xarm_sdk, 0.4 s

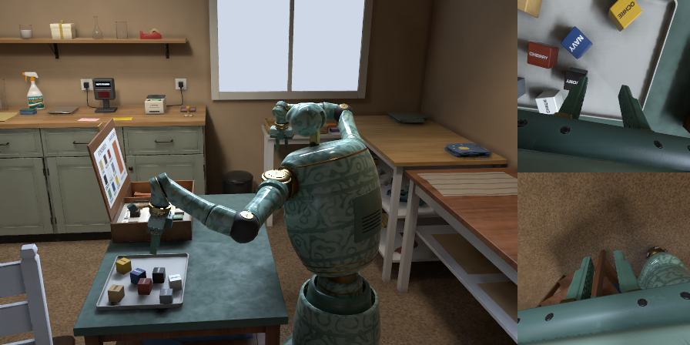R 584 -282 169, 9 -14 -99, -87 -50 -1, 30. L 282 653 102, 12 13 -99, 73 -69 0, 44. Base. Camera -907 1364 834, 67 -67 -33, -70 -71 1
right.set_servo_cartesian([584.3, -282.3, 168.9, -179.7, -9.8, -60.1])
right.set_gripper_position(230)
left.set_servo_cartesian([281.5, 653.5, 102.4, -179.9, -9.9, 46.7])
left.set_gripper_position(340)
base.move(0.0, 0.0, 0.0)

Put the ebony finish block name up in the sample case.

right.set_servo_cartesian([584.1, -282.2, 169.5, -179.7, -9.8, -60.1])
left.set_servo_cartesian([237.3, 671.2, 73.5, -179.8, -9.5, 46.1])
base.move(0.0, 0.1, 0.0)
